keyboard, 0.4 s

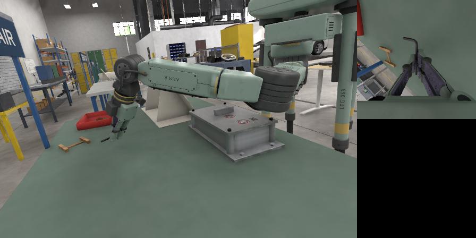R -243 226 621, -46 85 27, 63 52 -57, 4. Base. Camera 1139, -4 30 95, 99 12 0

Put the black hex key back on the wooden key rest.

> x4 B 40 -70 0.0
